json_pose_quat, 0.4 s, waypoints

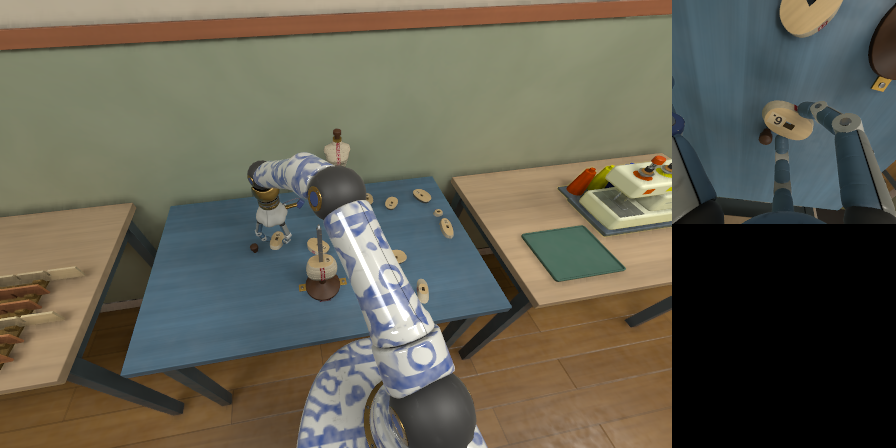R 609 240 87, 1 1 -100, -96 27 0, 96, tips 0 -111 127, 26 12 149, -25 11 148. Base. Camera 17 139 803, 65 -10 -76, -15 -99 0
{"arm": {"position": [0.609, 0.240, 0.087], "rotation": [0.004, -0.602, 0.798, 0.001], "gripper": 0.096, "thumb": [0.000, -0.111, 0.127], "index": [0.026, 0.012, 0.149], "middle": [-0.025, 0.011, 0.148]}, "base": [0.000, 0.000, 0.000]}

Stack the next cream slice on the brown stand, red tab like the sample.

{"arm": {"position": [0.567, 0.201, 0.176], "rotation": [0.005, -0.408, 0.913, 0.005], "gripper": 0.081, "index": [0.014, 0.009, 0.145], "middle": [-0.013, 0.010, 0.145]}}
